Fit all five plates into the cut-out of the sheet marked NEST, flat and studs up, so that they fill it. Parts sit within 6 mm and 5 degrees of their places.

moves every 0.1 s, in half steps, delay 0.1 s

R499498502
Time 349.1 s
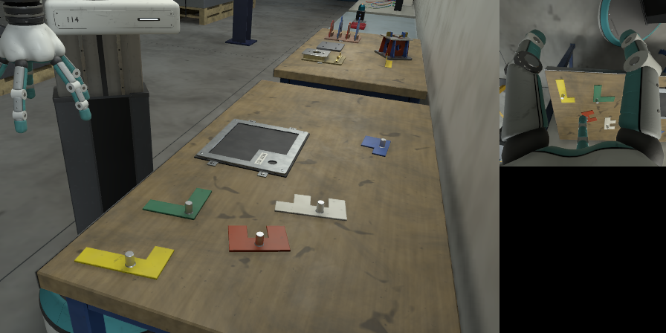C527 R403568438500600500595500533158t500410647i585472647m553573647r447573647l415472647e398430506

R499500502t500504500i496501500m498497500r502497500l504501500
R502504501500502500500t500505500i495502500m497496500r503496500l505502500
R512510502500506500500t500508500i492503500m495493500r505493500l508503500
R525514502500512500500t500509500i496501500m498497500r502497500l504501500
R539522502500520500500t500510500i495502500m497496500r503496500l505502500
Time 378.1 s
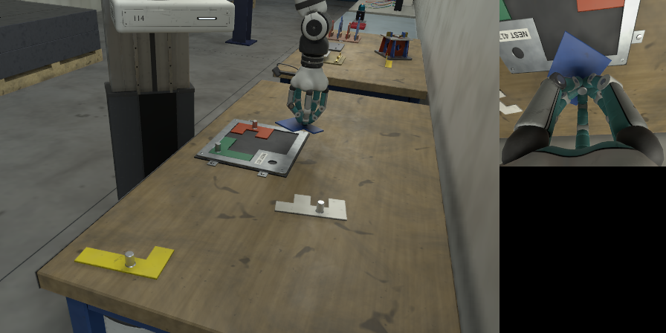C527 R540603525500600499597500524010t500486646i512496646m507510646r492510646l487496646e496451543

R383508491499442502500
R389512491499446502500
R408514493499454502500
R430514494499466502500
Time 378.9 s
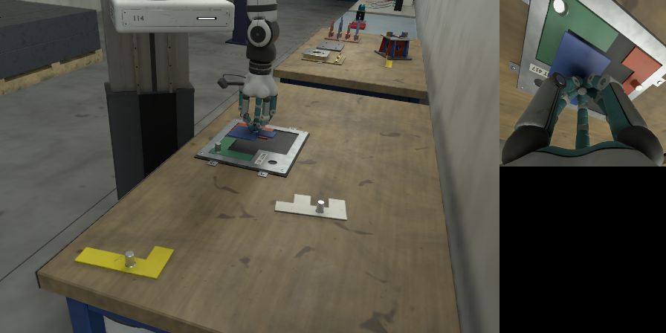C527 R508608523498600499570502571010t500486646i512496646m507510646r492510646l487496646e487446535

hold
Rr522469468l535509470
hold
hold
R499506502
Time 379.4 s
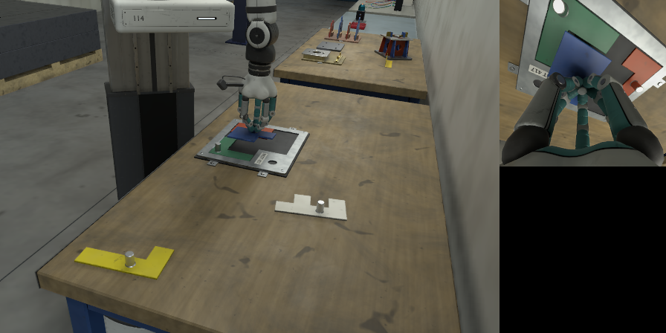C527 R507609523499600499570502571009t500486646i512496646m507510646r492510646l487496646e488447534

R500516500502498501500
R500524500
R500526500
R499524502
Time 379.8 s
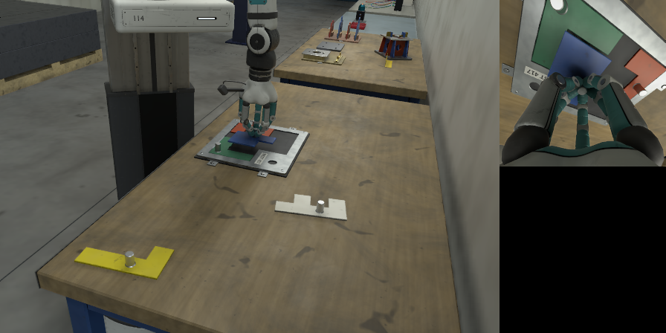C527 R508613522498600500570501572009t500486646i512496646m507510646r492510646l487496646e490450533

R497520501
R497516501501500498500
R497512501
R497508501
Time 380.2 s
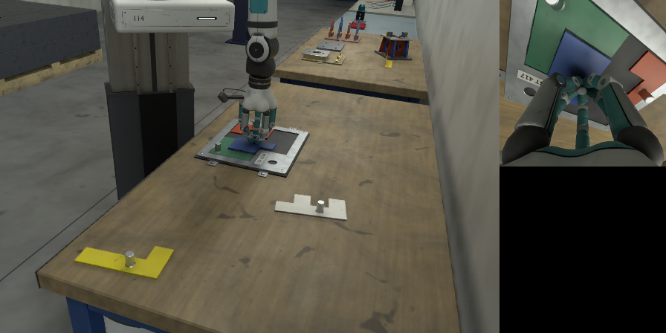C527 R508618522499600500570501572009t500486646i512496646m507510646r492510646l487496646e493455531

R497508501t500521486i471509478m483475478r518476478l528507479
R497506501t500508496i489503494m494491494r507491494l511503494
Rt500499500i501500500m500500501r499500500l500500501
Rm500501500l499500500
Rt500499499m500500499r500500499
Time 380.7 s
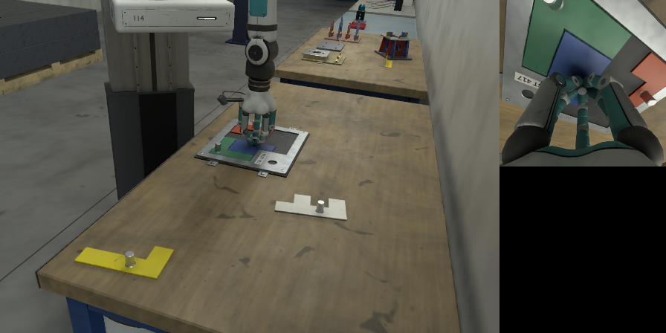C527 R508619523499600500570501572013t500484647i514495647m508511647r491512647l485495647e494456531

Ri500500499m500500499r500500499l500500499
R497498501t500498499i502499499m501502499r499502499l498499499
Rt500493500i508498499m505507499r496507499l494497499
Rt500490500i511497499m508510499r494509499l490496499
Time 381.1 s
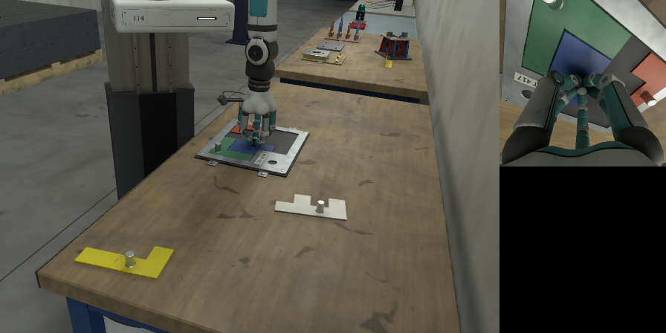C527 R508619523499600500570501572018t500482646i516495646m509513646r490513646l483495646e494456531

Rt500493501i508498501m506507501r495507501l493497501
Rt500498500i504499501m503503501r498503501l497499501
R498496499t500501500
R498486499t500501500i499500500
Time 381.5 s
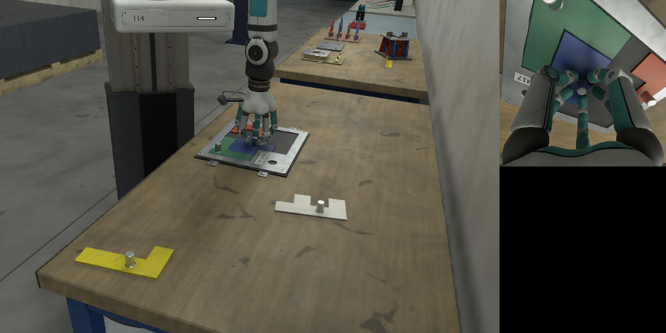C527 R508619523499600500570501572033t500475646i524493646m514520647r486520646l476492646e494456531

R497472501
R497456501
R499444497
R506442483
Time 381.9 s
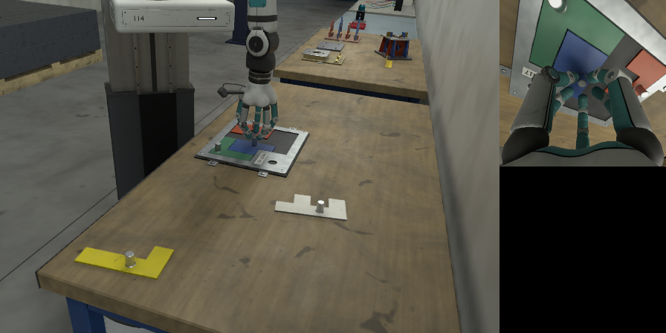C527 R508611522499600500570501572032t500476646i523493646m514519647r486519646l477492646e489449533

R512450468
R522466446
R527482429500502500500
R534494416
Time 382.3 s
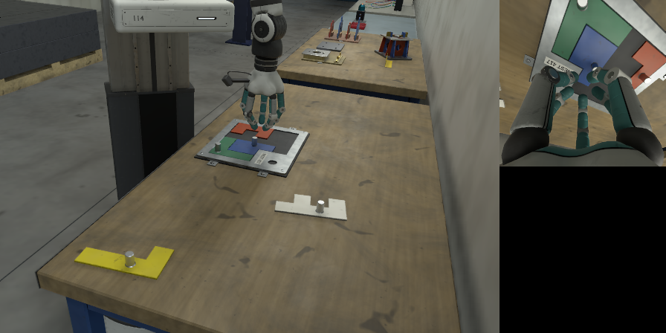C527 R512603513499600500570500572032t500476646i523493646m514519647r486519646l477492646e484445533

R538498409
R539498407
R539498407498502499500
R537498407
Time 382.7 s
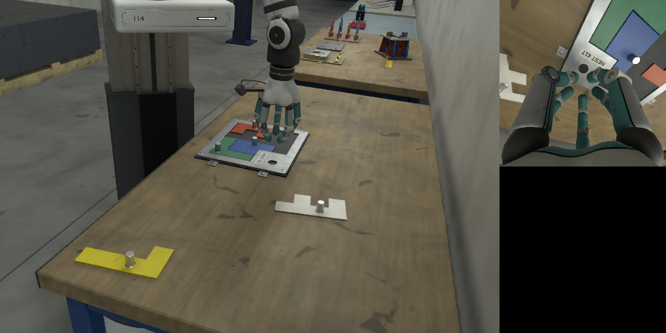C527 R520603494499600501570500571032t500476646i523493646m514519647r486519646l477492646e484449524

R537500407
R539504407
R539508407499502497500
R538512409
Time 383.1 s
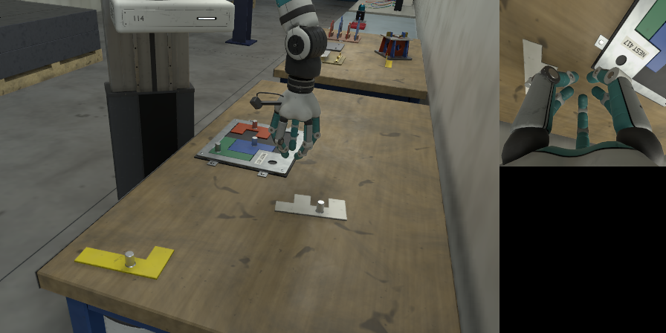C527 R529604473499600500571500570032t500476646i523493646m514519647r486519646l477492646e485458516

R536514409
R537514411
R534514416498502499500
R528514433
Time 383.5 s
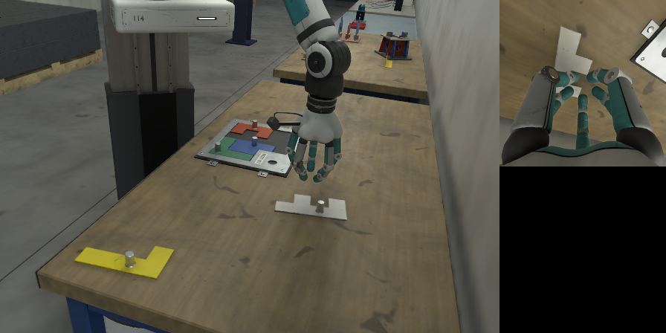C527 R538608453499600501572500570032t500476646i523493646m514519647r486519646l477492646e487472507

R519512449
R512508470499500497500
R504504487
hold
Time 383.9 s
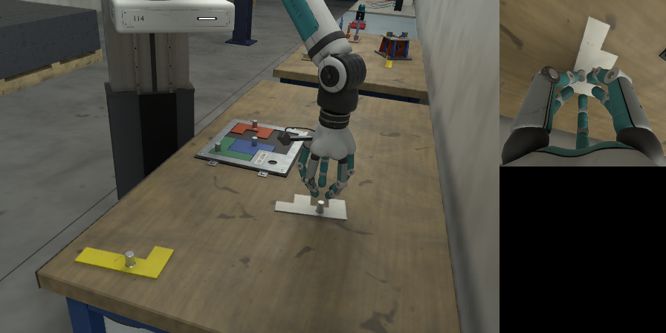C527 R542610443500600500572500569032t500476646i523493646m514519647r486519646l477492646e488483503

R497498501
hold
hold
R497508501
R498518499
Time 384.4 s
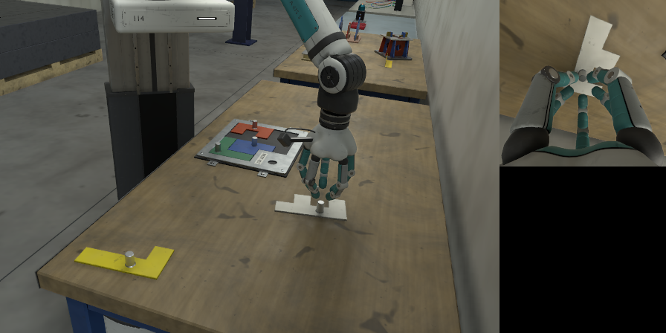C527 R542611443500600500572500569032t500476646i523493646m514519647r486519646l477492646e488484503

R498528499
R498532499t500501500i499500500m499499500r501499500
R497530501t500504500i496501500m497496500r503496500l504501500
R497524503
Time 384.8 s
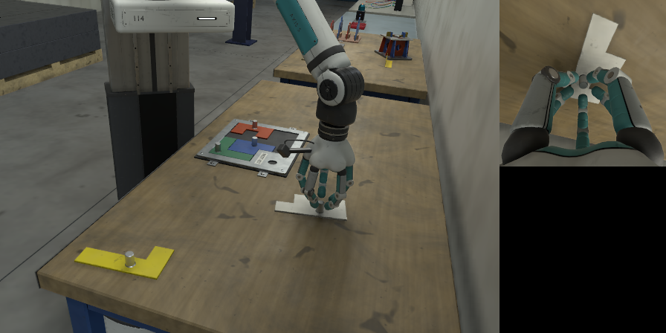C527 R542618443500600500572500569031t500476646i522493646m514519647r486519646l477492646e489489502

R497514503t500504500i496501500m497496500r503496500l504502500
R497506501t500504500i496501500m497496500r503496500l504502500
Rt500504500i496501500m497496500r503496500l504502500
Rt500504500i496501500m497496500r503496500l504501500
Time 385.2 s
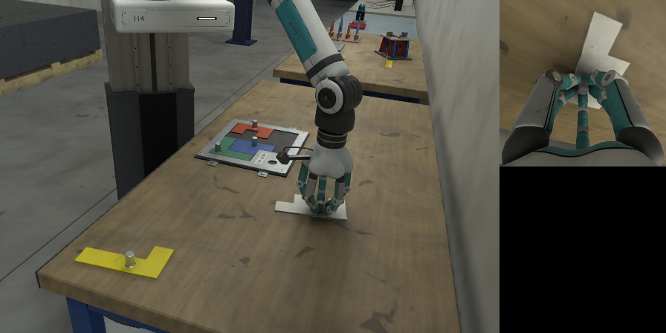C527 R542621443500600500572500569020t500481646i518494646m511514647r490514647l482494646e489492501

Rt500505500i495502500m497495500r503496500l505501500
Rt500505500i495502500m497495500r503496500l505501500
Rt500499500i497501500m500499499r500499499
Rt500506497i492503496m494492495r505493495l507502496
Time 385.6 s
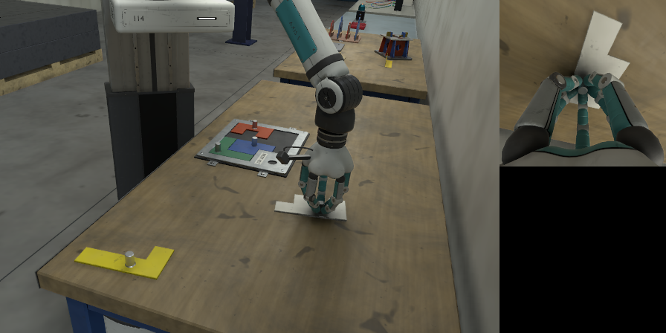C527 R542620443500600500572500569014t500485647i515495648m509512648r491512648l485495647e489492501

R497498503t500517490i478507484m485480483r514480484l521507485
R497486503t500526482i466511471m478470471r522471472l533511472
R497468503t500528479i464512467m477468466r523469467l535512468
R494448511t500527480
